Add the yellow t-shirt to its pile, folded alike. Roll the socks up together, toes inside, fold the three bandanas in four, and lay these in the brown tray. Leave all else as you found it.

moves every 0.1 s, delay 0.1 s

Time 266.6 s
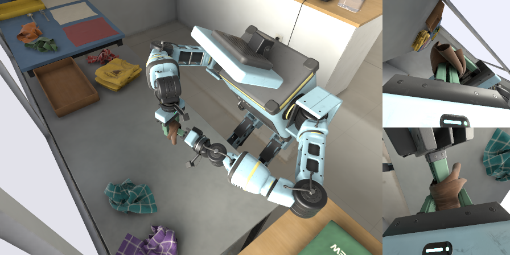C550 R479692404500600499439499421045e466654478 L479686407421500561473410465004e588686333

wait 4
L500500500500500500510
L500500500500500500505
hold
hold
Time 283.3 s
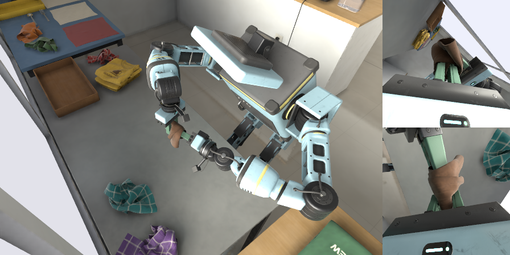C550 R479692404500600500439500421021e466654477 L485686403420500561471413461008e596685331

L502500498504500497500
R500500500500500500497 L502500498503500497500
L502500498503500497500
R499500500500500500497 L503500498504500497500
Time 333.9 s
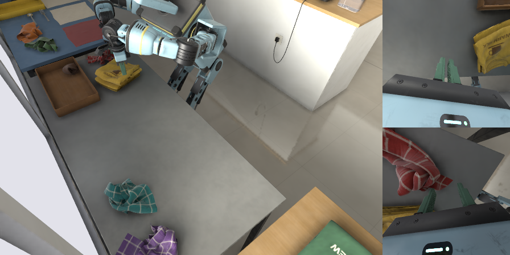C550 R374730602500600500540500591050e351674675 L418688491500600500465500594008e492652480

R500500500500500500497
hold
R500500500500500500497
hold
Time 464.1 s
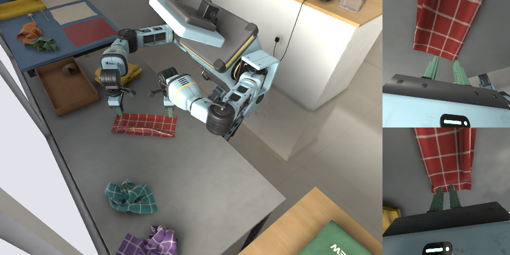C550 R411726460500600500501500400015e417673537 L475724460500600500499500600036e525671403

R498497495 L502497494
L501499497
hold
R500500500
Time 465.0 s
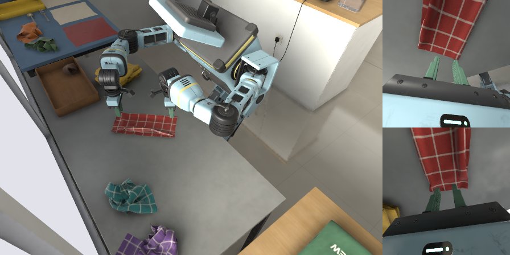C550 R411724458500600500500500400028e418673534 L476723458500600500500500600032e528671401

R514500507499509500500 L501500494500508500500
R518501509499511500500 L502500492501510501500
R522501511499513500500 L502500491501512501497e511499494
R524500511499515499500 L502500490501514500500
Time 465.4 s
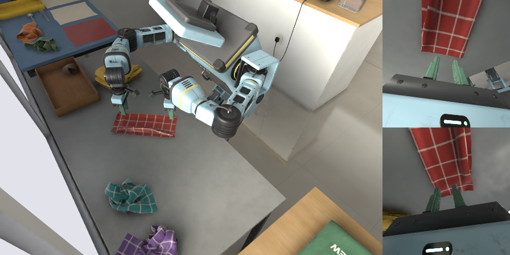C550 R418724461500600499485499401028e416673538 L476723455499600501514499599032e530672400

R524500510499516499500 L502500491501515500500
R523501510499516499500 L502501491501514500500
R523501509499516499500 L502500491501514501500
R523500508499516500500e498496506 L501500491501514501500
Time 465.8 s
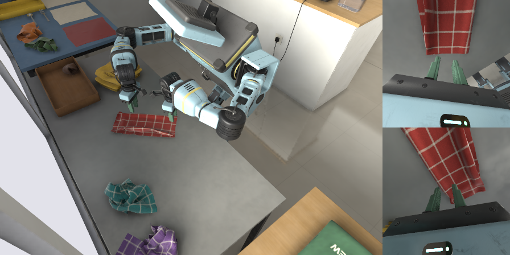C550 R428724466501600497462498407028e414673542 L477723451499600503535498594029e534672398

R523500507499515500500e499496503 L501500492501514500500
R522500507500515499500e500496501 L501500492501514500500
R521500506499516499500e500497501 L500500493501515501500
R521501505499516499500 L500501494501515501500
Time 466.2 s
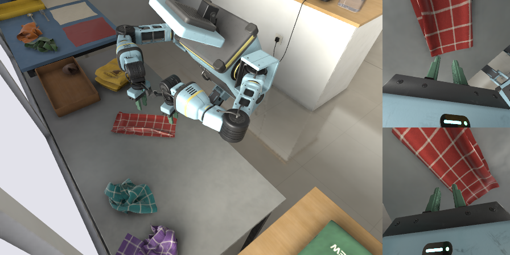C550 R438724469501600496442497419028e414672544 L478723447499600504554497584029e538674397

R521501504499515499500 L500501494501514500500
R521500503499515500500 L500500494501514500500
R520500503499516500500 L499500495501514500500
R519501503499516499500 L499500495501514501500e503499499
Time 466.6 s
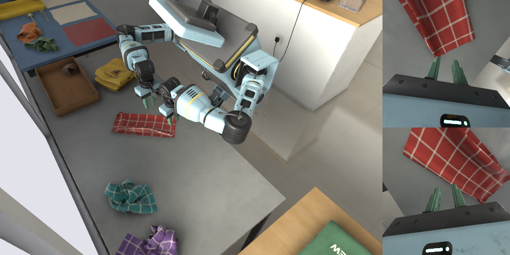C550 R447724471500600495424496435028e414671543 L478723445500600506571496570029e539675396

R519501502499516499500 L498501496501514501500
R519501501499515499500 L498501497501515501500
R518501500499514499500 L498501498501515500500
R518503499499514499500 L497502497500515501500
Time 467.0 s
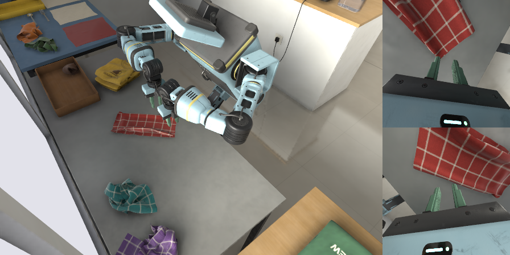C550 R455725472500600493411497454028e415671541 L477723443500600508585496552029e540676396

R518504499499514499500 L497504497500515501500
R517507498499514499500 L497507498501515501500
R517509497499513499500e506500488 L497509498501516501500
R517510497499513499500 L497510498500516502500
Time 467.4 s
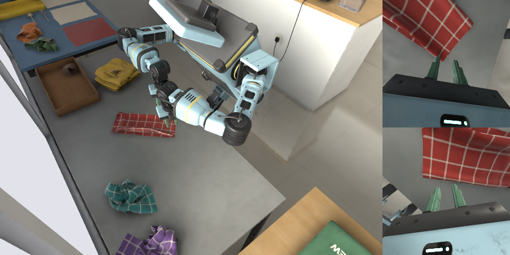C550 R463727471500600492404498474028e417672537 L476726442501600508595497531029e540677396

R517510496499513499500 L498511498500515502500
R517512495500513499500 L498512498501515501500e500504500
R516512495500512499500 L497512498501514501500
R513510495499511499500 L497510499500512501500
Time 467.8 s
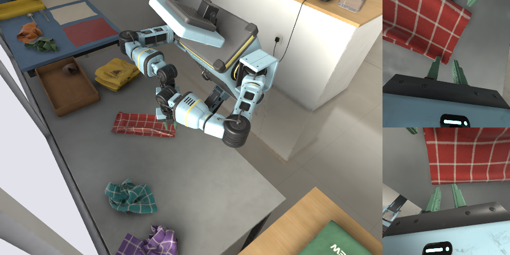C550 R471732469500600492400499493028e419673532 L474730441501600509600499509029e540680396

R510508496499509499500 L498509500500510501500
R507506497499506500500 L499505500500507501500
R504503498500503500500 L500503499500504501500
R502501499
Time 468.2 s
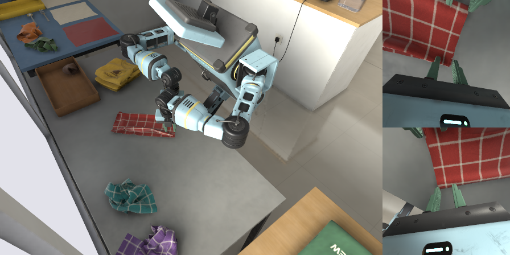C550 R474735468499600491400500505028e422675528 L474733441500600509600500495029e539682396

L500501500
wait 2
R499500500 L499500500
R498501500 L497500500
R497502499 L496501500
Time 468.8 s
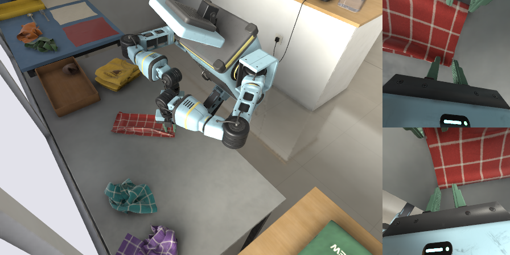C550 R475735468499600492400500505028e422675527 L474734441500600509600500495029e539682396

R497503499499501500500 L495502500500500499500
R497504499 L495504500
R497505500 L496505501
R498506500 L498506500
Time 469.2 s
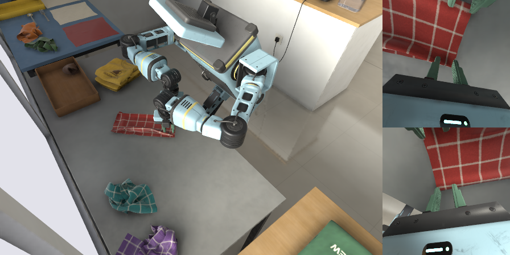C550 R473736467499600491400500506028e421676528 L472735441501600509600499495029e537683397

R500507500 L499507500
R500507500 L500507500
R500506500 L500506500
R500504500 L500505500
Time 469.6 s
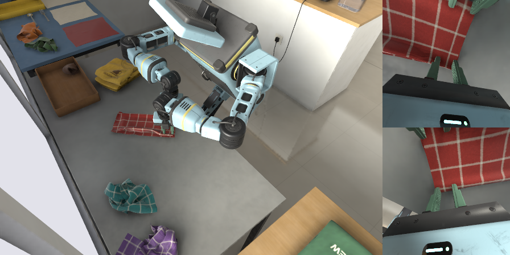C550 R473739467499600491400500506028e421678528 L471738441501600509600500495029e537684397

R500503500 L500503500
L500502500
hold
hold
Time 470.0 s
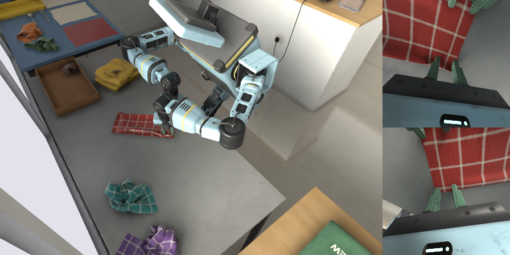C550 R473741467499600491400500506028e421679528 L471739441501600509600500495029e537685397

hold
R500501499
R500502499 L500502500
R500502500
R500503500 L500503500
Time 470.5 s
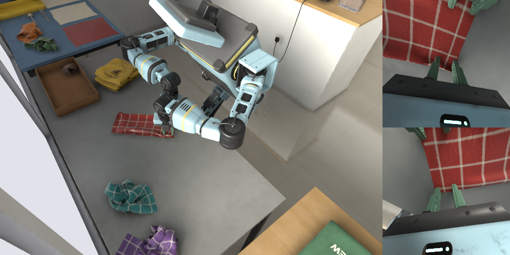C550 R473741467499600491400500506028e421679528 L471739441501600509600500495029e537685397

hold
L500503500
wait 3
R501503500500500499500
R501503500500500498500
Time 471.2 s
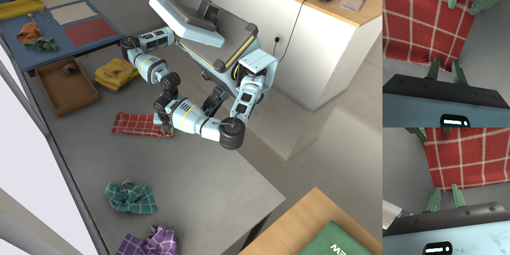C550 R473741467500600491400500506028e421679528 L471740442501600509600500495030e537686397

R500503500500500498500
R500503500
L501503499
hold
hold
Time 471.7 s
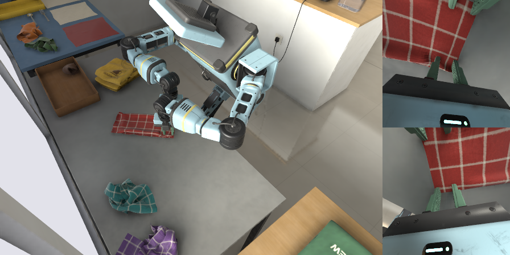C550 R473741467502600490400502506028e421680529 L471740441500600509600500495030e537686397

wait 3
R500503500501500501500
hold
R500502500500500500500 L500504500
hold
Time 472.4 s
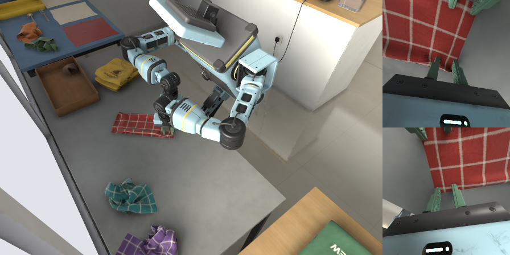C550 R473741467501600491400501506028e421679528 L471740441500600509600500495030e537686397

hold
R500502500500500500496 L501503499500500499496
R500503500
R499503500500500500497 L500503499500500499496
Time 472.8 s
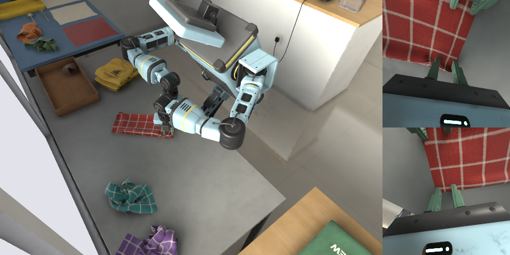C550 R473741467501600491400501505024e421680529 L471740441500600509600500495026e537686397

L500503500500500499497
L501504500
hold
R499503500501500500496 L501503500501500500496
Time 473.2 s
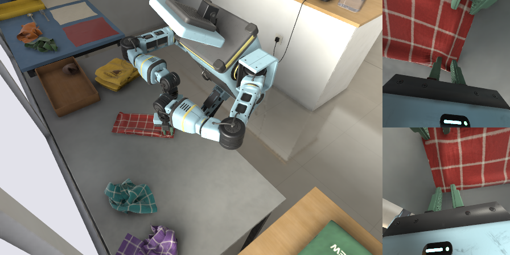C550 R473741467501600490400502505022e421680529 L471740441501600508600500495023e537686397

hold
L501504500500500499497
hold
R500503500500500500496 L501503499500500499496
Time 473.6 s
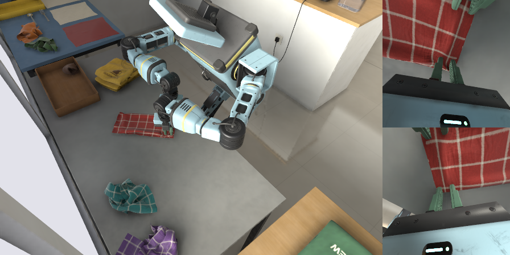C550 R473741467501600491400502505019e421680529 L471740442500600509600500494017e537686397

hold
R500503500500500500497
L501503500500500499497
R499503500500501500496 L501503500500500499496
